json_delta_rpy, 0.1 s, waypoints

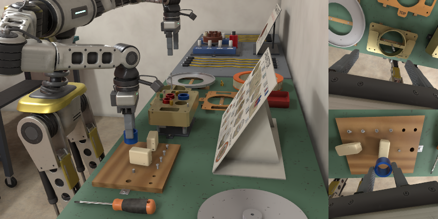R 365 -284 114, 0 0 -100, 22 -98 0, 39. L 354 322 213, 0 0 -100, 2 -100 0, 110. Base. Camera 693 -1163 529, -24 90 -36, 97 24 -4

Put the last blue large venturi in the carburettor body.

{"right": {"position": {"x": 16.4, "y": 49.9, "z": 11.0}, "rotation": {"roll": 0.0, "pitch": 0.0, "yaw": 6.0}, "grip": 0.31}, "left": {"position": {"x": 0.9, "y": 0.3, "z": 0.7}, "rotation": {"roll": -0.1, "pitch": 0.0, "yaw": 0.0}}}
